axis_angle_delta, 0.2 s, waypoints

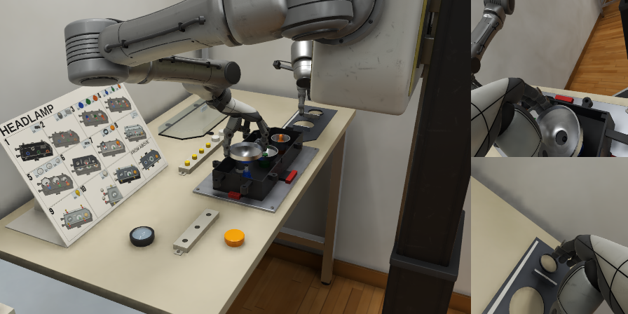R 341 -602 68, 0 0 -100, 0 -100 0, 104, tips 8 -20 128, 25 123 129, 7 123 129, -11 124 125. L 355 -138 116, 0 1 -100, 62 78 0, 82, tips 11 -2 134, 26 -100 136, 7 -101 135, -11 -46 60. Base. Camera -113 905 694, 38 -80 -47, -90 -43 -1

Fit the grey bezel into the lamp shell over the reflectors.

right position: 0.0 0.0 0.0; thumb: 0.0 0.0 0.0; index: 0.0 0.0 0.0; middle: 0.0 0.0 0.0
left position: -0.1 -0.3 -0.7; rotation: -0.93 -0.37 0.07 0.5; gripper: 6.7; thumb: 0.0 -1.2 0.0; index: 0.0 0.4 0.0; middle: 0.0 0.7 -0.1; ring: 0.0 0.0 0.0
base: 0.0 0.0 0.0
